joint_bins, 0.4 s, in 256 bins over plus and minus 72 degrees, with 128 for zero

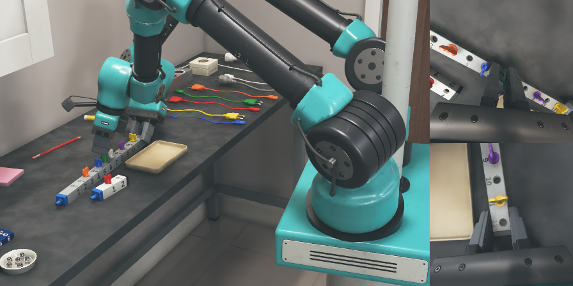R joints 10 53 90 29 41 62, 638 -233 24, 5 62 -78, 100 -9 0, 25. L joints -26 60 102 -70 32 104, 662 -60 65, 30 9 -95, 28 -96 -1, 11. Camera -85 1251 714, 30 -87 -40, -95 -31 -3

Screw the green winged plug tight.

128 128 128 128 128 128 0 124 134 114 155 151 172 30
